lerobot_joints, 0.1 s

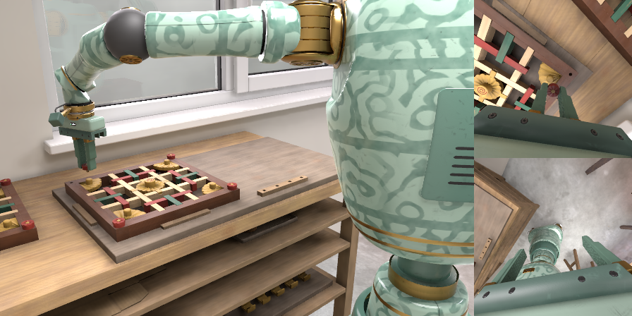R joints 113 47 -83 131 -111 119 -134, 346 -167 304, 0 0 -100, 0 -100 0, 110. L joints 85 99 -103 63 127 -80 -43, 243 744 94, 0 0 -100, 46 89 0, 22. Torso joints 307. Base. Camera -698 349 438, 94 2 -33, 2 -100 -1
{"right_j1.pos": 113.2, "right_j2.pos": 46.7, "right_j3.pos": -82.9, "right_j4.pos": 131.0, "right_j5.pos": -111.1, "right_j6.pos": 119.4, "right_j7.pos": -134.5, "right_grip.pos": 100, "left_j1.pos": 84.8, "left_j2.pos": 98.9, "left_j3.pos": -102.9, "left_j4.pos": 63.5, "left_j5.pos": 127.2, "left_j6.pos": -80.2, "left_j7.pos": -42.9, "left_grip.pos": 20, "t1.pos": 307.1, "forward.pos": 0.0, "left.pos": 0.0, "turn_left.pos": 0.0}

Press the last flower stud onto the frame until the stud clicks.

{"right_j1.pos": 113.1, "right_j2.pos": 46.7, "right_j3.pos": -83.0, "right_j4.pos": 131.0, "right_j5.pos": -111.1, "right_j6.pos": 119.3, "right_j7.pos": -134.5, "right_grip.pos": 100, "left_j1.pos": 83.7, "left_j2.pos": 94.1, "left_j3.pos": -106.3, "left_j4.pos": 51.7, "left_j5.pos": 133.4, "left_j6.pos": -79.3, "left_j7.pos": -51.5, "left_grip.pos": 0, "t1.pos": 307.1, "forward.pos": 0.1, "left.pos": 0.0, "turn_left.pos": 0.0}
